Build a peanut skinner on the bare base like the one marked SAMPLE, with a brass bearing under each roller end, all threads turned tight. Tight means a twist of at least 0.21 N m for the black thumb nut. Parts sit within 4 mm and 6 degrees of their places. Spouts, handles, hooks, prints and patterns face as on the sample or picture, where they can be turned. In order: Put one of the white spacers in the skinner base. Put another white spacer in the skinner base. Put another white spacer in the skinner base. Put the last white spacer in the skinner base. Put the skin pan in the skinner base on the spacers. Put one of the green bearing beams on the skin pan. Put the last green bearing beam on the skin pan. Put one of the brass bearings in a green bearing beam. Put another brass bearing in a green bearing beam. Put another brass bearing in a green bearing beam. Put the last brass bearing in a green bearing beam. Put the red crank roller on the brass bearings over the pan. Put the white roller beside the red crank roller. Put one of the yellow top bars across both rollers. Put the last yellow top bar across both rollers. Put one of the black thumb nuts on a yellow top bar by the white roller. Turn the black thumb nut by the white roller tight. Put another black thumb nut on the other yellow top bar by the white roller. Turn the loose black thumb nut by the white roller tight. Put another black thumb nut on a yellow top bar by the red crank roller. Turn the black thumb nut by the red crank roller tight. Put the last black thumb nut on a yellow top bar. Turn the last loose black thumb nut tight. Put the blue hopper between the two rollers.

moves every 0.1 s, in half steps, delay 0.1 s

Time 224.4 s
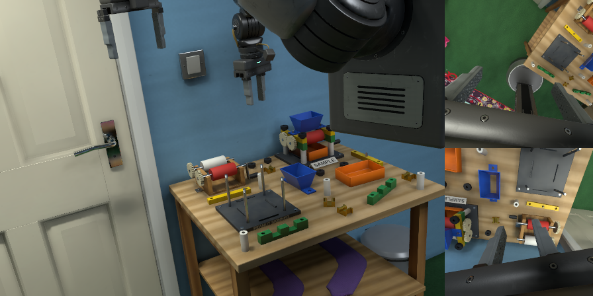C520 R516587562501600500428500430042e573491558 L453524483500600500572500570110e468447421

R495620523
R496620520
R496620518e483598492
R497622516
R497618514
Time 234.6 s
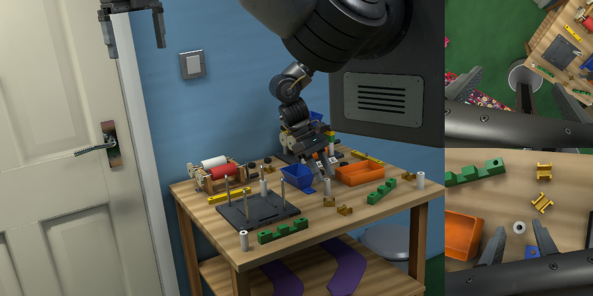C520 R562639544533588466428500430042e584537562 L453524483500600500572500570110e468447421

R500516500
R500506500
hold
hold
hold
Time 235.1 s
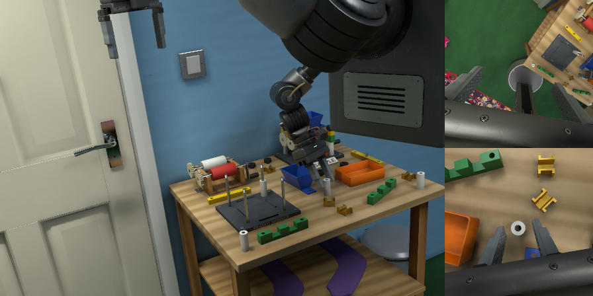C520 R562642544533588466428500430042e583538561 L453524483500600500572500570110e468447421

R500500500500500500467
hold
hold
hold
hold
hold
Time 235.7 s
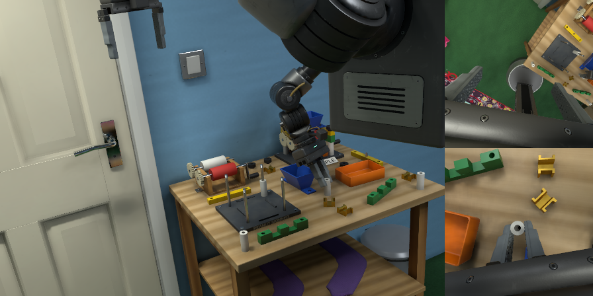C520 R562642544533588466428500430019e583539561 L453524483500600500572500570110e468447421

R500498500
R500496500
R498484500e499482506
R498466500
R491442494
R482418488
R464404476
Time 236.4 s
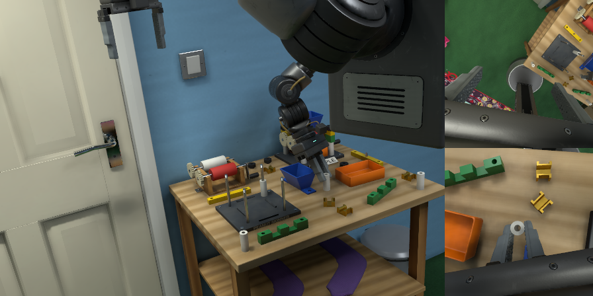C520 R560632543533588466428500430019e584531564 L453524483500600500572500570110e468447421

R446404466e472436496
R430416455e447434481
R417430448e431446467
R412446445e425464458
R410460444
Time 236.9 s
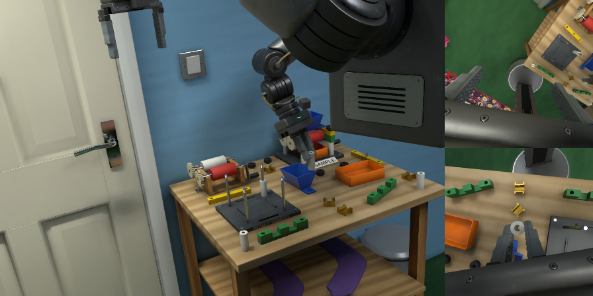C520 R545614534533588466428500430019e572517559 L453524483500600500572500570110e468447421

R415474447
R428490454
R446504466
R470514479
R488516491
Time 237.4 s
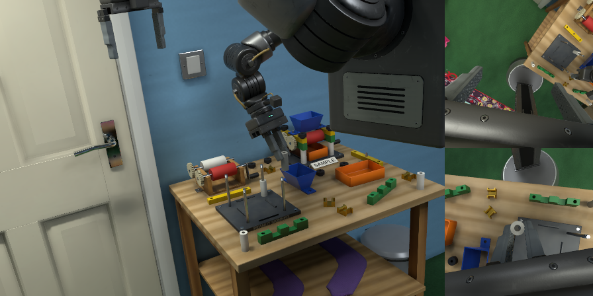C520 R528610522534588466428500430019e558518548 L453524483500600500572500570110e468447421

R496510499
hold
hold
hold
R500502498
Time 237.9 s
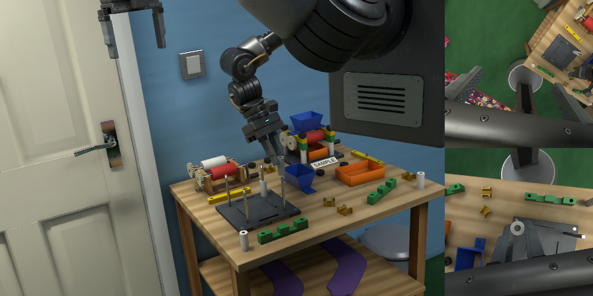C520 R527612522533588466428500430019e557519547 L453524483500600500572500570110e468447421

R502506498
R502510498
R502512500
R500514500
R500514500
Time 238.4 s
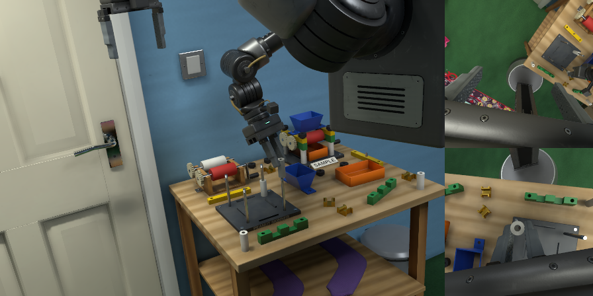C520 R527614522533588466428500430019e557521547 L453524483500600500572500570110e468447421

hold
hold
hold
R500522500
R500546500
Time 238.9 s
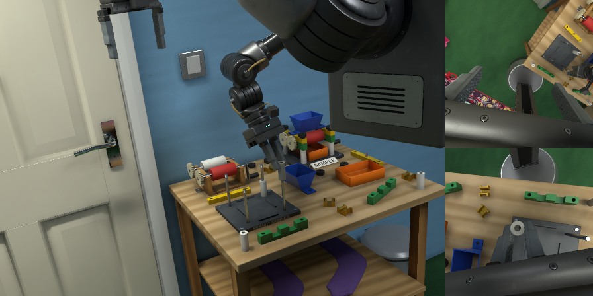C520 R527618522533588466428500430019e557522546 L453524483500600500572500570110e468447421

R500572498
R500584500
R500584500
R500570500
R500550500
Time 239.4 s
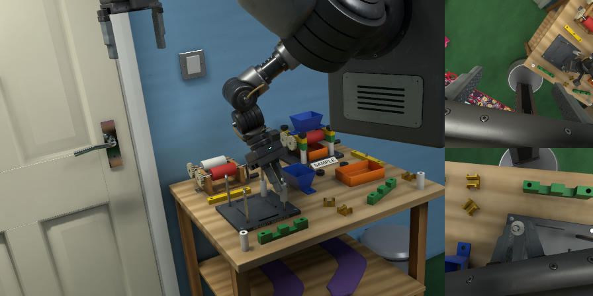C520 R527635522534588465428500430019e553536538 L453524483500600500572500570110e468447421

R500536500
R500518500
R500508500
hold
hold
R500500500500500500523
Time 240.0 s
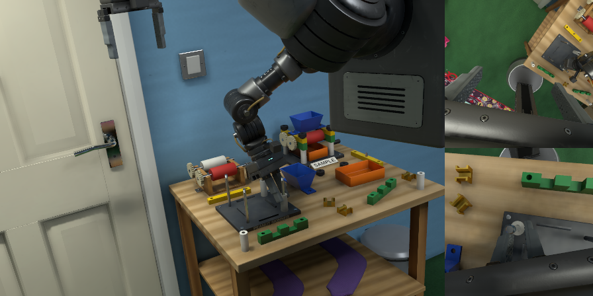C520 R527639522533588466428500430019e553540535 L453524483500600500572500570110e468447421

hold
hold
hold
R500496500
R500478500
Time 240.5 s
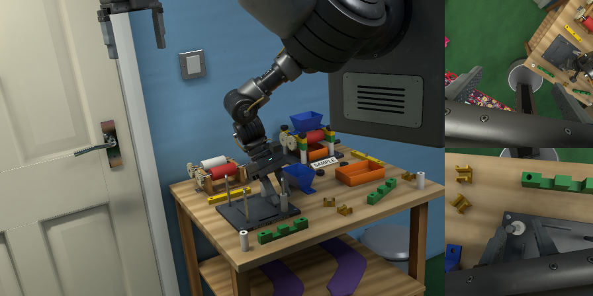C520 R527639522533588466428500430042e553540535 L453524483500600500572500570110e468447421

R500452500
R502424500
R500406498
R494402491504496503500e513424537
R483418474507490508500
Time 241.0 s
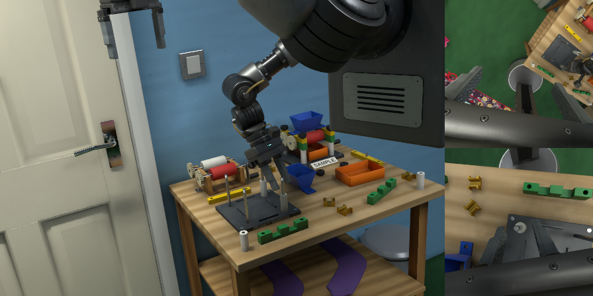C520 R526622521533588467429500430042e556527544 L453524483500600500572500570110e468447421

R464454449512482513500
R447490430515476515500
R438514417516472520500
R436524417516470522500
R438530417515470524500e450506428
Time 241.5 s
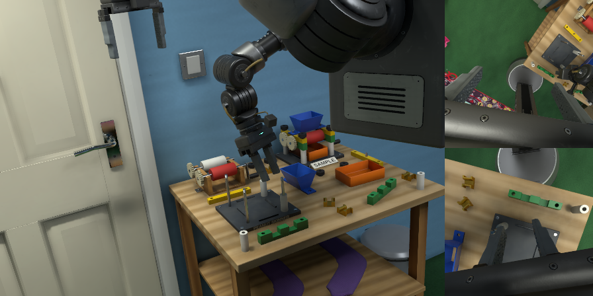C520 R514618505525596484444500417042e548522535 L453524483500600500572500570110e468447421

R438534417513470523500
R441536422511472525500
R442542426511474525500e475540435
R450544438510476522500e485548446
R461546451508480520500e493552458
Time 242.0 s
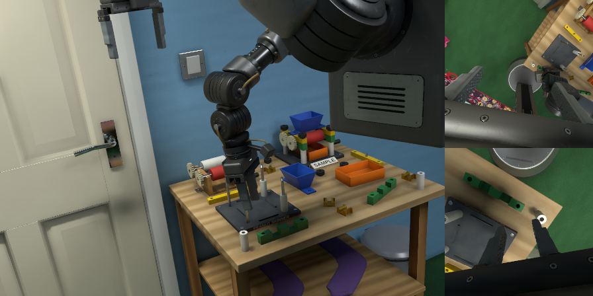C520 R501627488509600496463500407042e539529518 L453524483500600500572500570110e468447421

R475542472505484515500e501544476
R488534487502490511500e506534491
R496518497e503518496
Re502508500
hold
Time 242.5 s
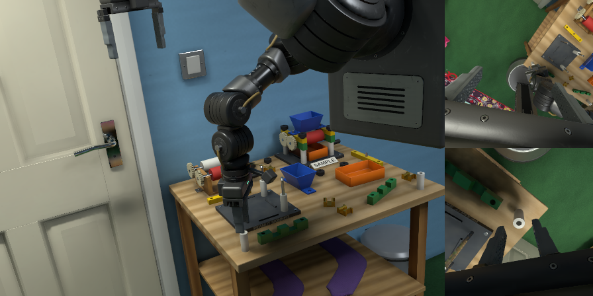C520 R497635483500600500473500404042e540536514 L453524483500600500572500570110e468447421

R502500500
hold
R500508500
R500524500502500500500e506528491
R500534500e509538488
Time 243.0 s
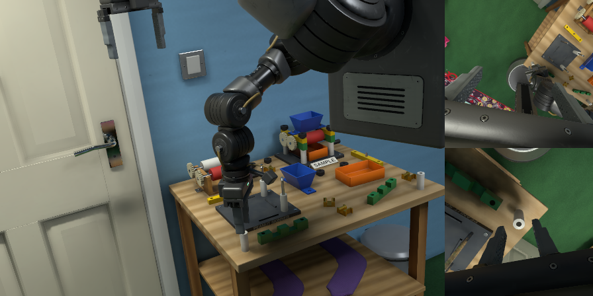C520 R497636483500600500473500404042e540538514 L453524483500600500572500570110e468447421

R502536500e509538488
R500528500e508530489
R500520498e508524493
R500510500e505516497
hold
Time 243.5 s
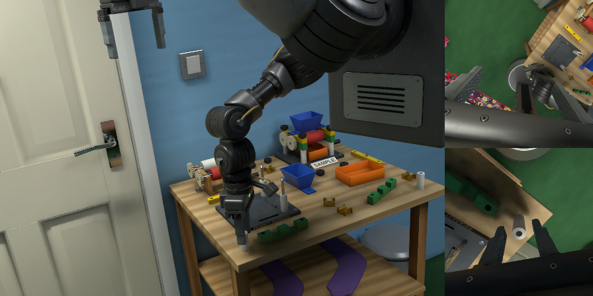C520 R497643483500600500473500404042e542545511 L453524483500600500572500570110e468447421

hold
hold
R500500500500500500468
hold
hold
hold
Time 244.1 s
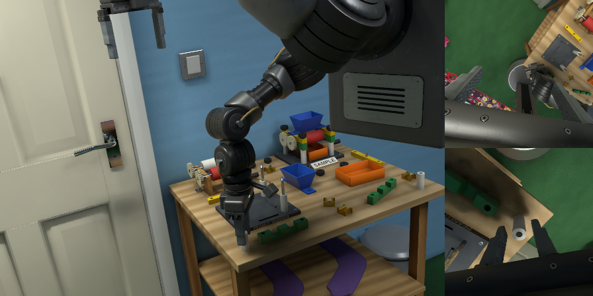C520 R497643483500600500473500404019e542545511 L453524483500600500572500570110e468447421

hold
hold
R500498498
R500496500
R500484500
R502466502
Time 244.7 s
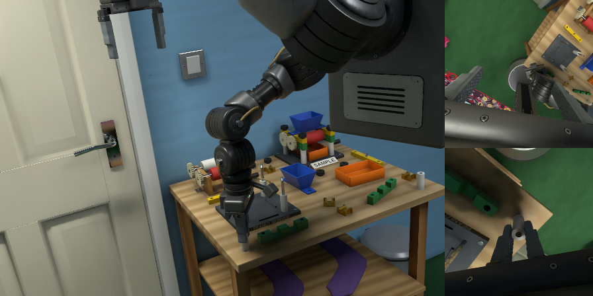C520 R497641483500600500473500404019e542545512 L453524483500600500572500570110e468447421

R503440507
R503414517
R505400534
R507396553e509420563
R509408571e515410566
